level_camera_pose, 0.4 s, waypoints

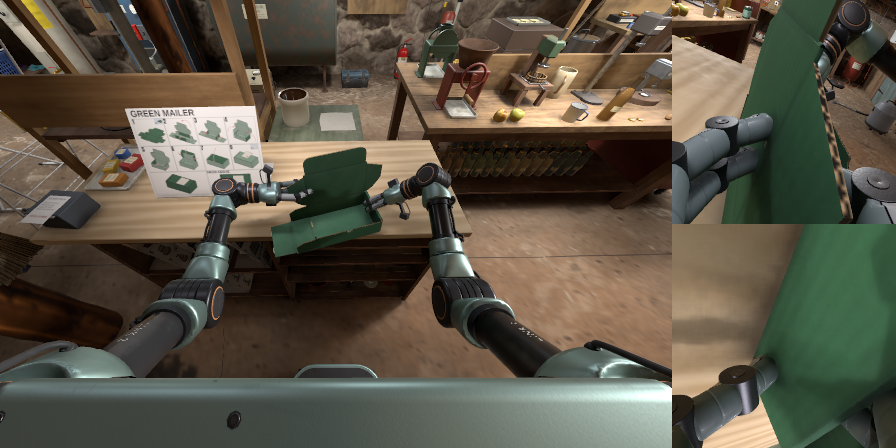R 119 586 518, -61 75 26, -72 -38 -58, 7, tips 0 -12 144, 12 12 145, -12 11 144. L -81 490 489, 98 11 14, 16 -31 -94, 0, tips 0 -2 141, 12 -14 144, -12 -22 145. Base. Head 0 53. Camera 1484, 0 80 60, 100 0 0
R530646380439575526428462442007t500500500i500500500m500500500 L480622372598511514516469406000t500500500i500500500m500500500 B500500500 E500500

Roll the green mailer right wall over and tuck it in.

R529649379450570550417476450000t500515493i500489496m500498498 L481626372598512513516466407000t500480486i500516493m500520493
